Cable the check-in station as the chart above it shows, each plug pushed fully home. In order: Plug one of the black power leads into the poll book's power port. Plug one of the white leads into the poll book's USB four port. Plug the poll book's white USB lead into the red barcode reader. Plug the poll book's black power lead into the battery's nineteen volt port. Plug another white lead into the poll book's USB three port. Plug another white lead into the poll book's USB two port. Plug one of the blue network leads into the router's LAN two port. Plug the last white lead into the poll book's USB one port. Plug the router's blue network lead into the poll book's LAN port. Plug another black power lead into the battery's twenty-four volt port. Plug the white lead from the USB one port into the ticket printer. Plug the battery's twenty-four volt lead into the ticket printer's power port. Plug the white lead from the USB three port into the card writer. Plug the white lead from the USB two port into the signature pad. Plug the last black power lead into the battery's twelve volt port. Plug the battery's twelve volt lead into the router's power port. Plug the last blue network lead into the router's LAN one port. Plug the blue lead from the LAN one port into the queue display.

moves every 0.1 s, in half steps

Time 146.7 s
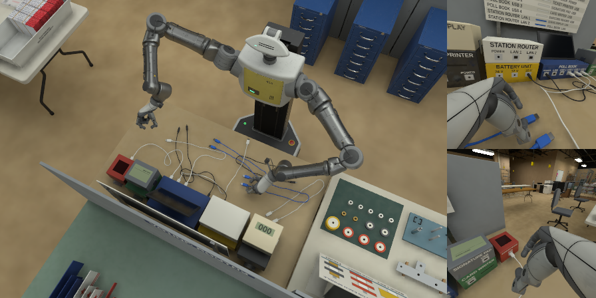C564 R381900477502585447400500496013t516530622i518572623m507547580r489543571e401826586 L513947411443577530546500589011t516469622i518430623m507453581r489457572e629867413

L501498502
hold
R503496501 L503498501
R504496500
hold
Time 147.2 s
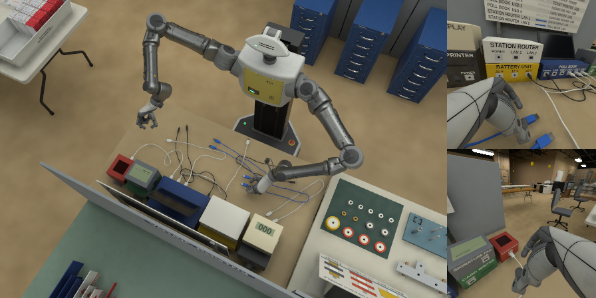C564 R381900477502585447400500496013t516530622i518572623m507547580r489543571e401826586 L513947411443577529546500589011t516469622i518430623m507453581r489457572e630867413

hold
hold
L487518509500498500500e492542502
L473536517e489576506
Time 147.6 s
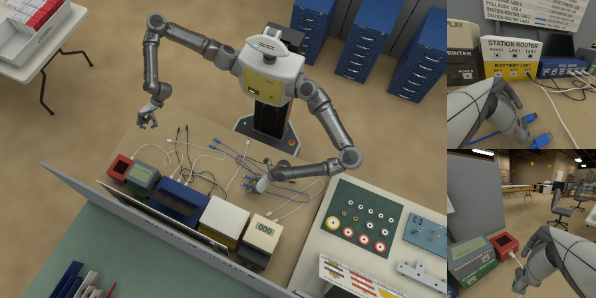C564 R381900478502585447400500496013t516530622i518572623m507547580r489543571e401826586 L511949412443577529546500589011t516469622i518430623m507453581r489457572e629870413

L478538514e490570507
L491528509e496550509
L498516505e498526505
hold
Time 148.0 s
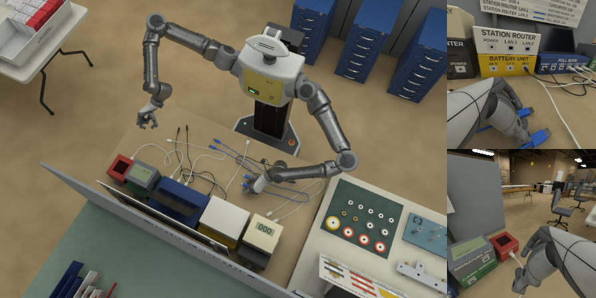C564 R381900477502585447400500496013t516530622i518572623m507547580r489543571e401826586 L508954413443577529545500589011t517469622i518430623m507453581r489457572e628881415

hold
hold
Lt500499500i500501500
L502502499t500496500i500504500
hold
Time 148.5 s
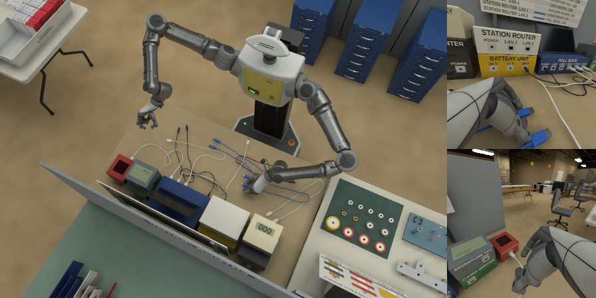C564 R381900477502585447400500496013t516530622i518572623m507547580r489543571e401826586 L508955413443577529545500589008t517467622i518432623m507453581r489457572e628881415

L501502502i500505501
Lt500497501i500504501
Lt500497501i500505500
Lt500499500i500502499
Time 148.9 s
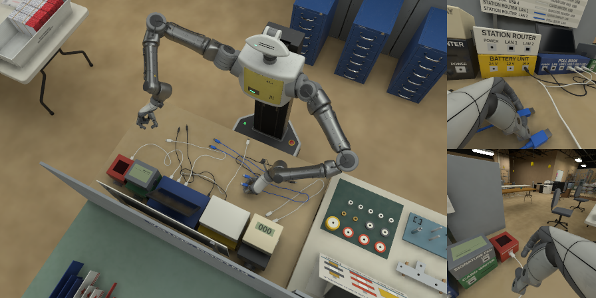C564 R381900477502585447400500496013t516530622i518572623m507547580r489543571e401826586 L508954413443577529545500589004t517464622i518436624m507453580r489457572e628881415

Lt500495498i501507497m500500497r500500497
L501500502t501488495i503513493m500500496
L501482502t502476489i505523485r500500497
L501462502501496502500t504468484i507528479m500500497r500500497
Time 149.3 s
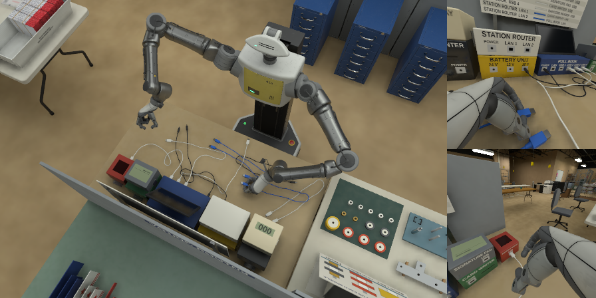C564 R381900477502585447400500496013t516530622i518572623m507547580r489543571e401826586 L508952413443577529545500589001t517463621i520438623m507453577r489457568e628881415

L502456504500482500500t503473488i505524484m500500497r500500497
L500458504500468500500t502478491i504520488m500500497r500500497
L496454505500454500500t502480492i504518490m500500497r500499497
L488448504500446500500t502477490i504522487m500500497r500499497e459542494
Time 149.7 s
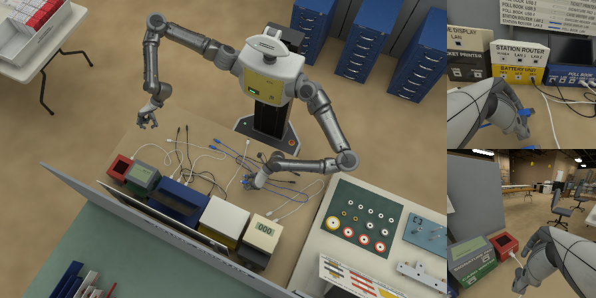C564 R381900477502585447400500496013t516530622i518572623m507547580r489543571e401826586 L507943413437577513520499598002t517463621i519438623m507453572r489456564e629884416

L480448501498442501500t503473488i506525484m500500497r500499497e432544486
L473450500498440501500t503469485i506528481m500500497r500499497
L465454498499438498500t504466482i507531477m500499497
L460458496499438498500t505463479i508533474r500499499e358526479
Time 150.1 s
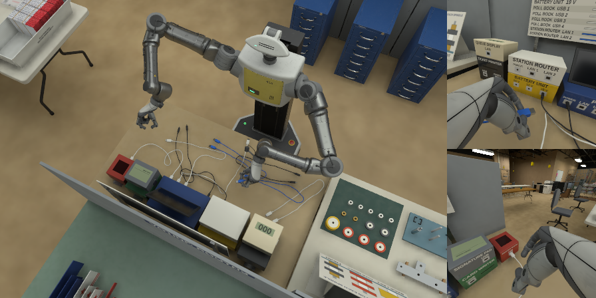C564 R381900477502585447400500496013t516530622i518572623m507547580r489543571e401826586 L501933411437577486477499597001t518462622i519437623m507453569r489455561e611893413

L455466492499440498500t505463479i508534473m500499499r500498499e346488477
L453470488499440498500t505464479i508534473m500499499e342458479
L452476482499440498500t504465479e346438486
L453482475499440498500t504465479e350404493
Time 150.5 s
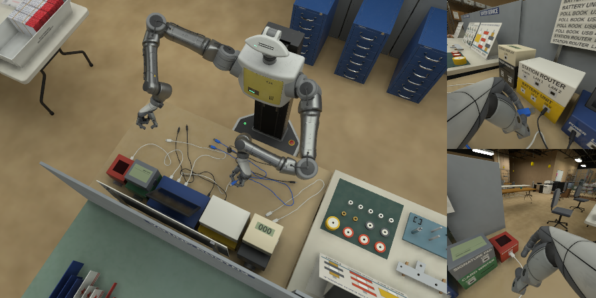C564 R381900477502585447400500496013t516530622i518572623m507547580r489543571e401826586 L492928407449577461438499579001t518461622i519436623m507451567r489453560e580887409

L457488466499440498500t504465479e360390503
L463490463499442498500t504465479i508535472e378408516
L472496463499450498500t504466479e406442522
L477498465500462500500t504466479e432468522
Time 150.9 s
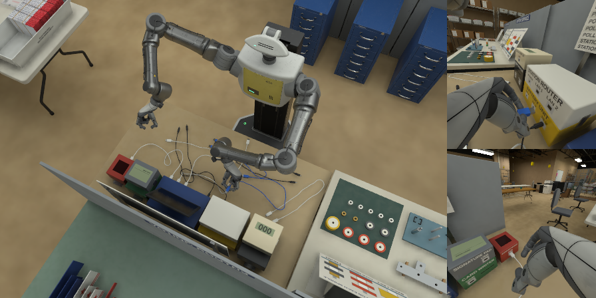C564 R381900477502585447400500496013t516530622i518572623m507547580r489543571e401826586 L484927398469576443413500549001t518461621i519436623m507451567r489453560e555868411

L477502460502480499500t504466479e456472516
L478506457t504466479e470468511
L487504471t504466479e483478507
Re499506498 Lt504466479e492490502
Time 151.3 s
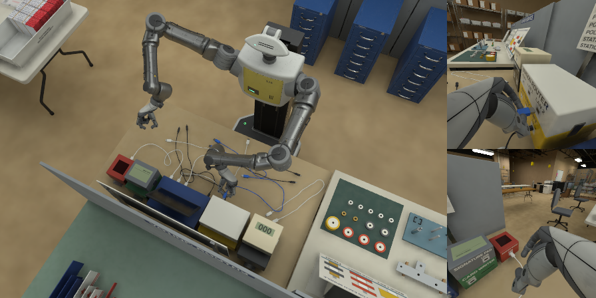C564 R381900477502585447400500496013t516530622i518572623m507547580r489543571e401825586 L480928391472577442410500544001t518460622i519435623m507451567r489453560e548863414

Lt504468481i508535474
Lt503473485i507531479m500499499r500500499
Lt502477488i505527483m500499498r499499498
Lt501482491i504522488m500499498
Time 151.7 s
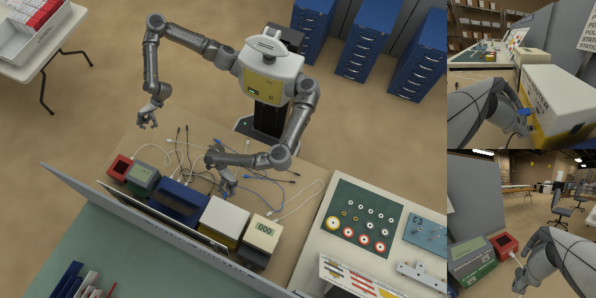C564 R381900477502585447400500496013t516530622i518572623m507547580r489543571e401826586 L480928391472577443410500544002t518461622i519436623m507450566r489452559e548862413

L504500500t501485493i504519490m500500499
L504500500t501485493m500501501r500500501
Lt501484493i504518491
Lt501483493
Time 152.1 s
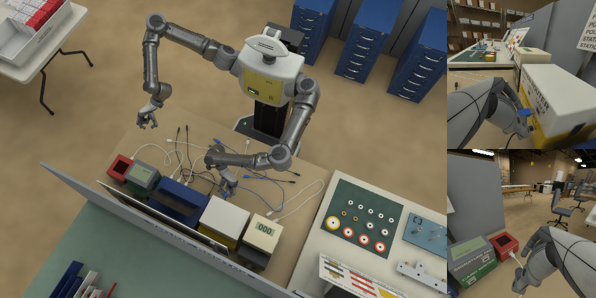C564 R381900477502585447400500496013t516530622i518572623m507547580r489543571e401826586 L481928391472577443410500544002t518463621i519437623m507451566r488452560e548862413

Lt501483493m500500501r500501501
Lt501483493
L502498499499502503500t501483493
L499496498501506506500t501483493i503517491e505490497
L500496496501508506500t501483493
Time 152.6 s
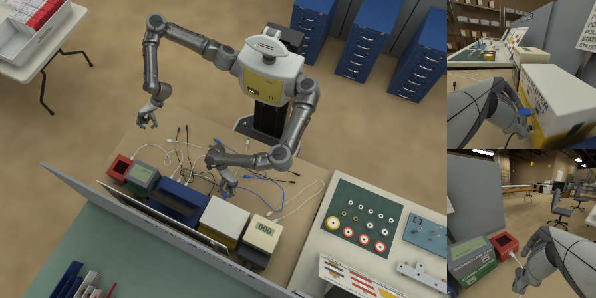C564 R381900477502585447400500496013t516530622i518572623m507547580r489543571e401826586 L480928390469576443411498546002t518462621i522438623m507451567r488453560e549861413

L501496497t501481492i500518489e501482497
L502498499t502483493i494515491e496486500
Lt502481492i495517490e494490501
L502496499t502483493i500518490
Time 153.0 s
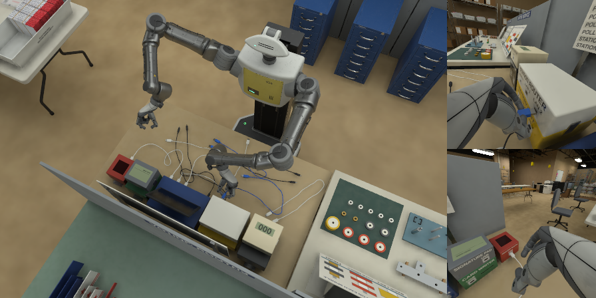C564 R381900477502585447400500496013t516530622i518572623m507547580r489543571e401826586 L480928390467576444412497548002t518463621i519438623m507451567r488453560e549858413

Lt502482493
Lt502482493
Lt502482493
Lt502482493
L504500503502500499500t502482493
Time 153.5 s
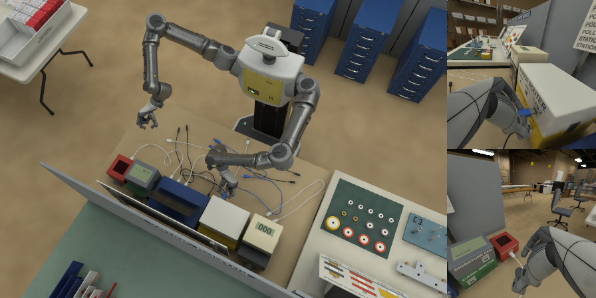C564 R381900477502585447400500496013t516530622i518572623m507547580r489543571e401826586 L480928390467576444412497548002t517463622i519438623m507451567r488454560e549858413

L504500503504500498500t502482493e492492502
L503498501t502482493e489482506
L502496499t502482493e491484505
L501498497t502482493
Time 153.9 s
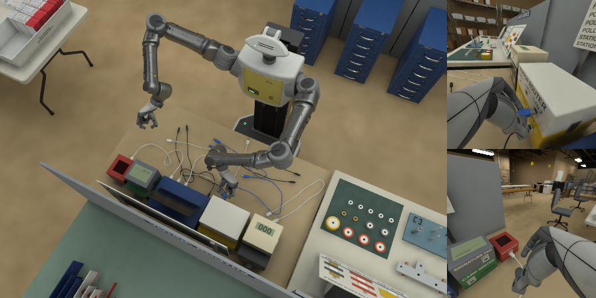C564 R381900477502585447400500496013t516530622i518572623m507547580r489543571e401826586 L480928390468577445412497548002t517463622i519438623m507451567r488453560e548855413

L500498496t502482493
L500500496t502482493
L500498496t502482493
L501498497t502482493
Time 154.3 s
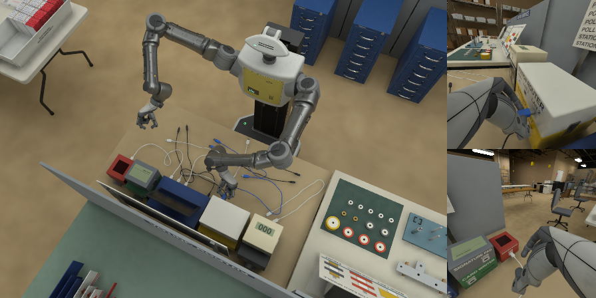C564 R381900477502585447400500496013t516530622i518572623m507547580r489543571e401826586 L479928389468577445412497547002t517463622i519438623m507451567r488453560e547855414

Lt502482493
Lt502478491i504521488
R503498501 Lt503474488i506525484
Lt503470486i506528481
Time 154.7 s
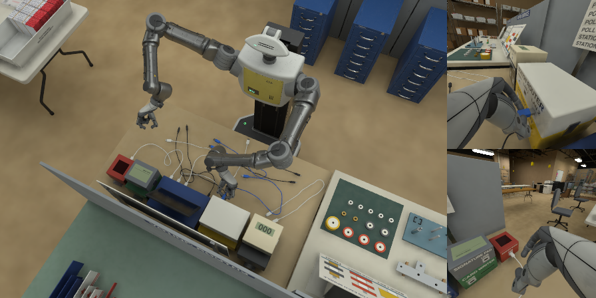C564 R381900477502585447400500496013t516530622i518572623m507547580r489543571e401826586 L479928388468577445412497548002t518463622i519438623m507451567r488454560e548855413

Lt504467483i507530478
Lt505466481i508532476
Lt505463478i508534472
L502498499t505463479
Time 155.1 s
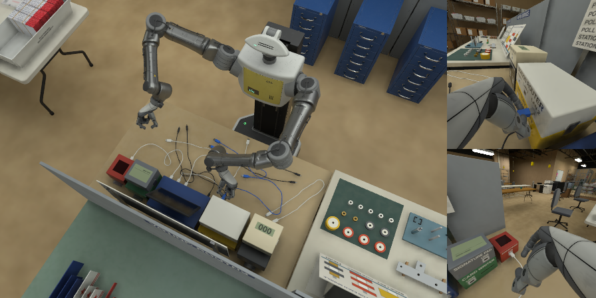C564 R381900478502585447400500496013t516530622i518572623m507547580r489543571e401826586 L479928389468577445412497548001t518462621i519437623m507451567r488453560e547855413

Lt504467482i507532476
L501498497t505464479i508535472
L500498496t505464479
L497498490t505464479
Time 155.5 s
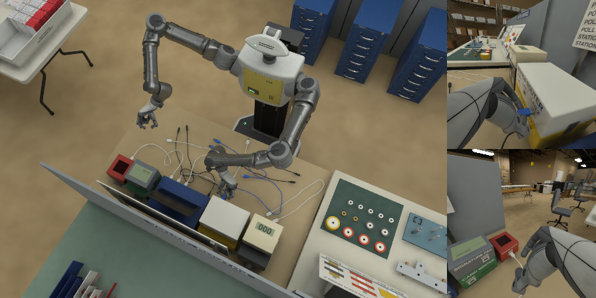C564 R381900478502585447400500496013t516530622i518572623m507547580r489543571e401826586 L479928388468577445412497548001t518461622i519437623m507451567r488453560e547855414

L493498483t505464479
L493500481t505464479
L492498477t505464479
Lt505465479
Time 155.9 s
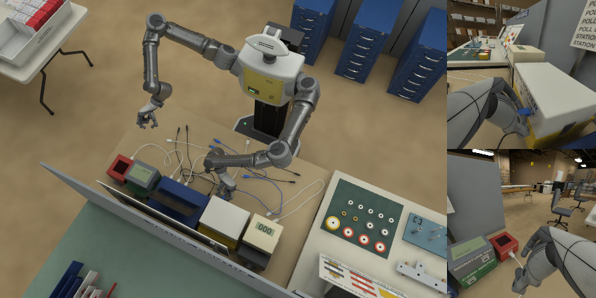C564 R381900478502585447400500496013t516530622i518572623m507547580r489543571e401826586 L478928386468578446412497548001t518461622i519436623m507451567r488454560e547855414

Lt505464479
Lt505464479
Lt505464479
Lt503472485i506529481
L502500495t501490496i502511495
L505500502t500501500i500500501
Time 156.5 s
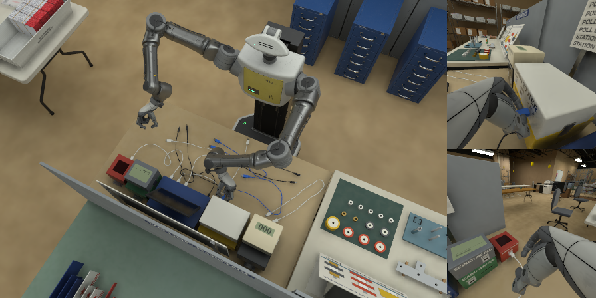C564 R381900478502585447400500496013t516530622i518572623m507547580r489543571e401826586 L478928386468577445412497548002t518462622i519436623m507451567r488454560e547855414

L505500504i500499500
Li500498500
Lt500500499
L505494504t500502500i500497500
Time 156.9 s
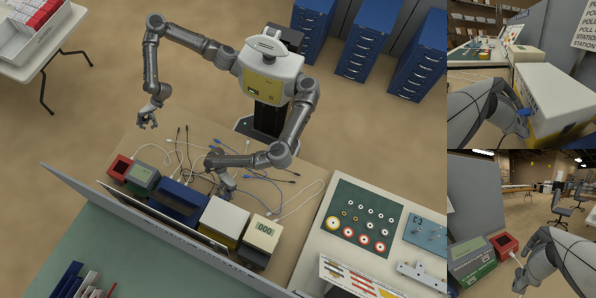C564 R381900477502585447400500496013t516530622i518572623m507547580r489543571e401826586 L478928386468577445412497547005t517464621i519434623m507451567r488454560e547855414

L511472517t499505500i499495500m500501504r500501503
L518448531t499506500m500502507r500501506e504458500
L530436552t499504500m500502508e499424507
L539436570t500501501m500501507r501501506e493402517
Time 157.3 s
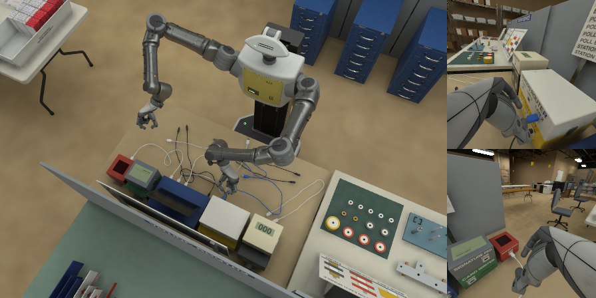C564 R381900477502585447400500496013t516530622i518572623m507547580r489543571e401826586 L482918395467577445412497548012t516469621i518429623m507454575r489455566e548846414

L542444577m500500505r501501505e487396527
L541456574m500499504r500502504e486412530
L536464565r500501502e484428531
L531474551e490450523
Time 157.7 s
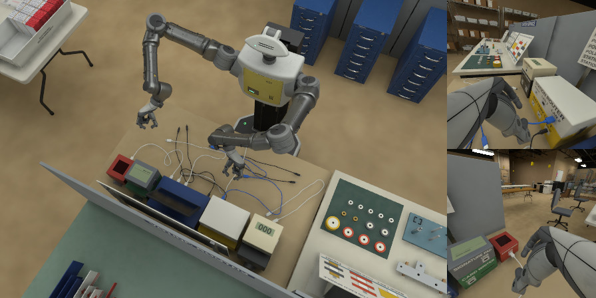C564 R381900478502585447400500496013t516530622i518572623m507547580r489543571e401826586 L490909409467577445412497548012t516469622i518429623m507453580r489457571e546826420

L518486529e495476512
L507494510
hold
hold
